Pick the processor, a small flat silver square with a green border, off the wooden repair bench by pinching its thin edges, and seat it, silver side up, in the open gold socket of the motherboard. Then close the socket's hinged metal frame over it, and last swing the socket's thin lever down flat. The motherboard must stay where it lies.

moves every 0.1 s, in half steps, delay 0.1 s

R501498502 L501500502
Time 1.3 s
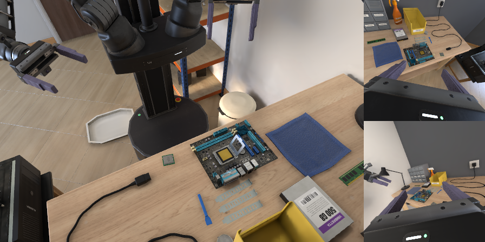C551 R419591368589507455454507411110e362540470 L529593400488573433401498516110e516521524

L500498500
L496492489496502501500
L491484473490504503500
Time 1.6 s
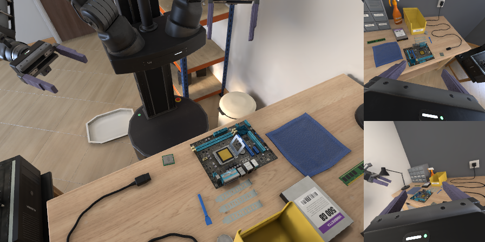C551 R419591368589507455454507411110e362540470 L529593400488573433401499516110e516521524

L487474454485504505500
L481466437481504506500
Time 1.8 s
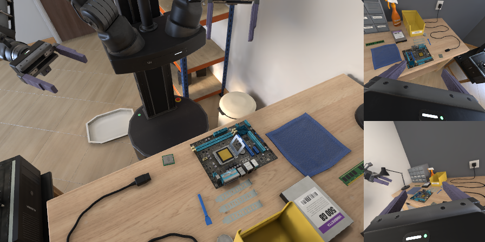C551 R419590368589507455454507411110e362540470 L528592397486571431402498517110e517521523

R502500499 L475458424477504507500
L471452413473504509500
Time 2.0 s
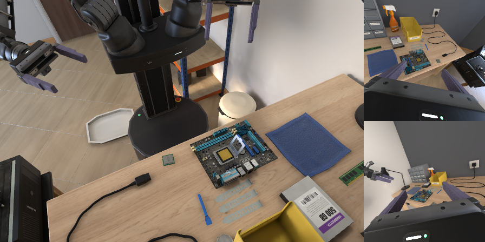C551 R419590368589507455454507411110e362540470 L525588390483566426402497519110e521521520

L468448403471502509500
L468448397472500511500
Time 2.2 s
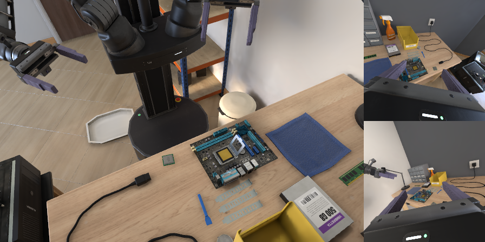C551 R419591368589507455454507411110e362540470 L522583381480558421402495521110e526521515

L469454392473496513500
L469466392477490512500
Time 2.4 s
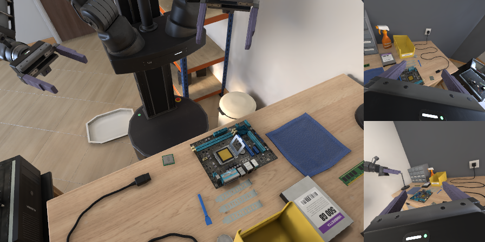C551 R419591368589507455454507411110e362540470 L518577369478549416403493522110e531522508

L469482394482486510500
L466500397489484510500e524528400
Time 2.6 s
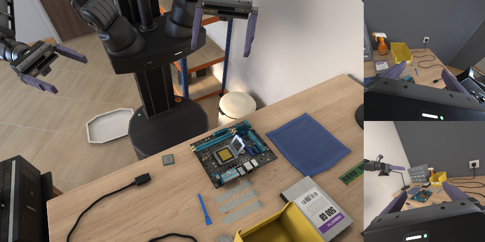C551 R419591368589507455454507411110e362540470 L515574357478540411402490519110e536524499

L462526405499482509500e514534394
L458556417506482506500e506540395
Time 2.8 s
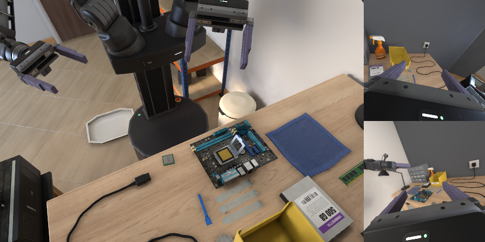C551 R419591368589507455454507411110e362540470 L511574346482536408402487514110e538527488

R501498504 L451580434514482504500e493544397
L444598451521482501500e482548401
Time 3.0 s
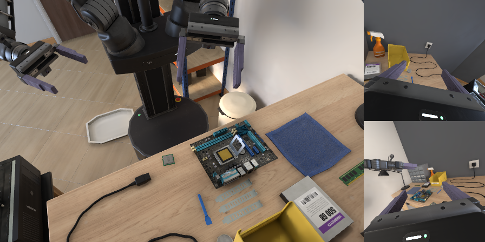C551 R419591368589507455454507411110e362540470 L506581336487538408401484507110e538531476

L439614469529484499500e471550406
L439626488533486498500e464550415
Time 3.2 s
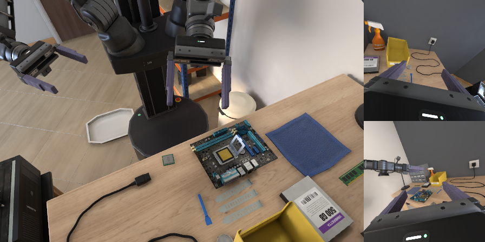C551 R419591368589507455454507411110e362540470 L500592330493546411401483499110e536536465

L439628507535488497500e459550425
L442622521536490494500
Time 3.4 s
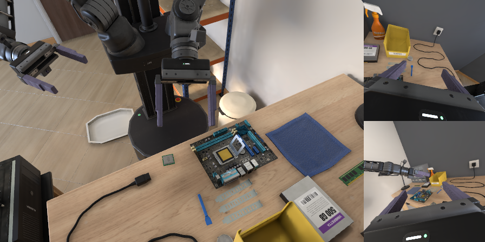C551 R419591368589507455454508411110e362540470 L493606328498557418401485492110e532542456

L445612533536494494500
L450600540532496496500
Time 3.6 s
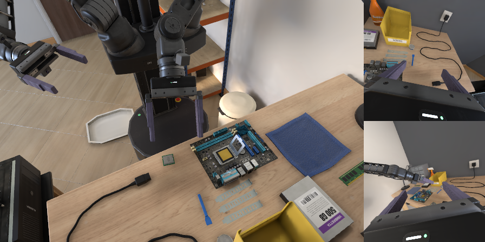C551 R419591368589507455454507411110e362540470 L486620330503568426402489486110e527548448

L461588540528496495500
L478574535523498494500
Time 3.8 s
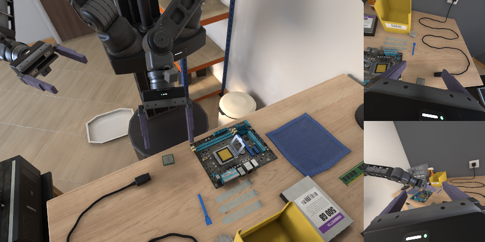C551 R419591368589507455454508411110e362540470 L480632334505576436402493483110e523552444

L490554528517498494500
L497532518511500496500
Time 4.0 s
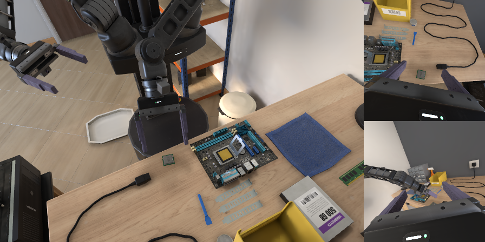C551 R419591368589507455454508411110e362540470 L477641338508582443402497482110e520556440

L499514509506500498500
hold
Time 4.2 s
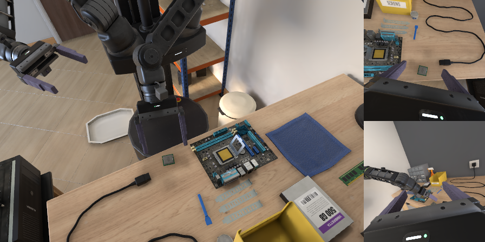C551 R419591368589507455454507411110e362540470 L477645340510584447402500482110e519558439

hold
hold
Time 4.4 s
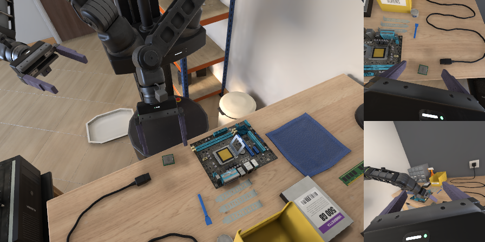C551 R419591368589507455454507411110e362540470 L477645340510585448402500481110e518558439

hold
L501496504
L502496506
hold
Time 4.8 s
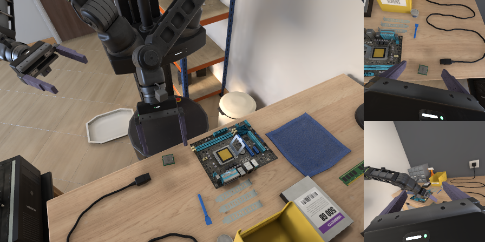C551 R419591368589507455454507411110e362540470 L477645340510585448402500481110e518558439

hold
L503496501500500500460
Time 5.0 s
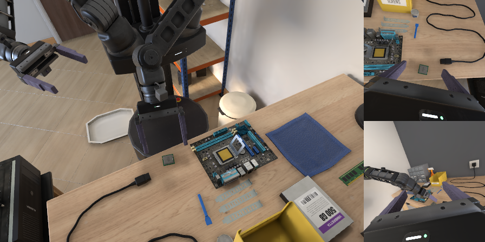C551 R419591368589507455454507411110e362540470 L477645340510585448402500481110e519558439

L502500499500500500460
L501502497500500500460
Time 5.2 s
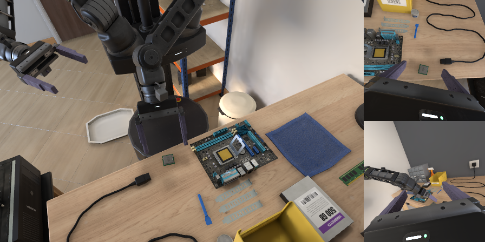C551 R419591368589507455454507411110e362540470 L477645340510585448402500481110e519558439

L501504496500500500460
L500508494498502501460
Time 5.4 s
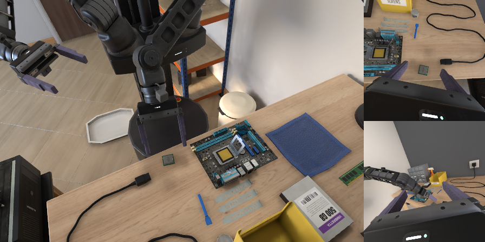C551 R419591368589507455454507411110e362540470 L477645340510585448402500481097e518558439

L501510491498502501464
L503510491
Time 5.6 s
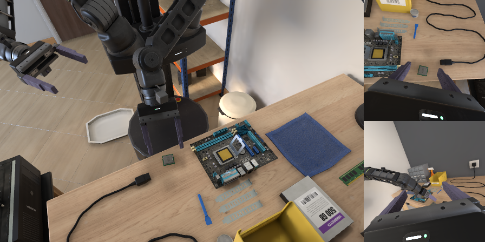C551 R419591368589507455454507411110e362540470 L477646339510585448402500482079e518559438

L502508493
L501510496
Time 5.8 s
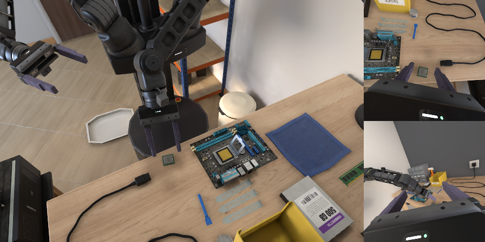C551 R419591368589507455454507411110e362540470 L477648337510585447402500482061e518561437

L500512500
L501512502
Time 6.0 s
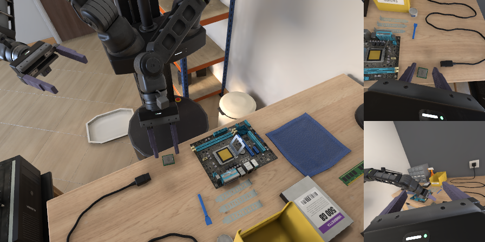C551 R419591368589507455454507411110e362540470 L477649337510585448402500482052e517562437

L501514502
L501518502
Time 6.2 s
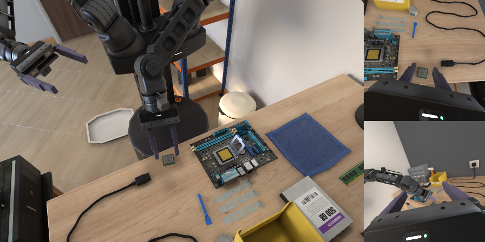C551 R419591368589507455454507411110e362540470 L477651336510585447402500482052e517562436

L501520502
L501518504
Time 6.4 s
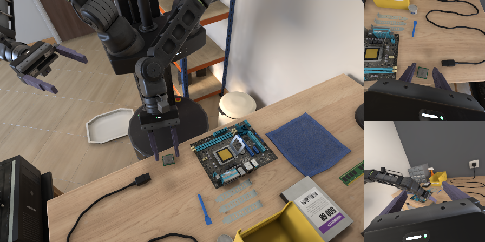C551 R419591368589507455454507411110e362540470 L477653336510585447402500482052e517563436

L501512504
L501506502
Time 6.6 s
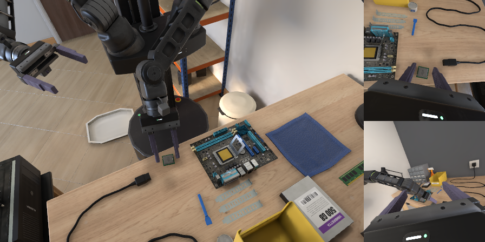C551 R419591368589507455454508411110e362540470 L477655336510585447402500482052e517564435

L501502502
hold
